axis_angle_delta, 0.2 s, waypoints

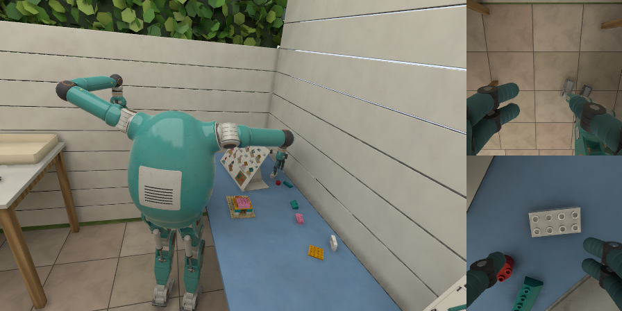R 464 -555 67, 1 0 -100, 91 -42 1, 77, tips 0 -48 146, 12 47 147, -12 46 146. L 341 469 331, -1 0 -100, 30 -95 0, 50, tips 0 34 145, 12 -33 146, -12 -33 146. Base. Camera -1016 -342 827, 90 6 -42, 11 -99 9

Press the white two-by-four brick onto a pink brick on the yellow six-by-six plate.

right position: 2.1 1.5 -0.4; rotation: 0.00 0.00 1.00 2.5; gripper: 7.8; thumb: 0.0 0.0 0.0; index: 0.0 0.0 0.0; middle: 0.0 0.1 0.0
left position: 0.0 0.0 0.0; gripper: 5.0; thumb: 0.0 0.0 0.0; index: 0.0 0.0 0.0; middle: 0.0 0.0 0.0
base: 0.0 0.0 0.0
